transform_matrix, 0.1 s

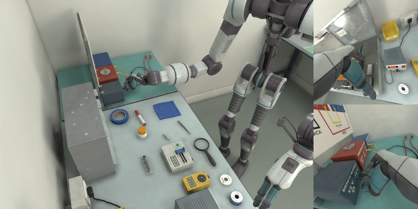R 548 -653 36, 63 -37 -68, -51 -86 0, 4, tips 24 41 133, 26 76 135, 9 54 91. L 755 393 320, 0 0 -100, -100 0 0, 119, tips 21 13 152, 30 -130 154, 6 -130 154. Base. Camera 1286 408 1088, -51 -52 -69, -70 71 -2
right matrix: 0.588 -0.510 0.628 0.548 -0.350 -0.860 -0.371 -0.653 0.729 -0.001 -0.684 0.036; gripper: 0.004; thumb: 0.024 0.041 0.133; index: 0.026 0.076 0.135; middle: 0.009 0.054 0.091
left matrix: 0.000 -1.000 -0.001 0.755 -1.000 0.000 0.000 0.393 0.000 0.001 -1.000 0.320; gripper: 0.119; thumb: 0.021 0.013 0.152; index: 0.030 -0.130 0.154; middle: 0.006 -0.130 0.154
base: 0.000 0.000 0.000

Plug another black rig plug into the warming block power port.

right matrix: 0.591 -0.502 0.631 0.547 -0.344 -0.865 -0.366 -0.653 0.729 -0.001 -0.684 0.037; index: 0.026 0.077 0.135; middle: 0.009 0.054 0.093
left matrix: 0.000 -1.000 0.000 0.755 -1.000 0.000 0.000 0.393 0.000 0.000 -1.000 0.320
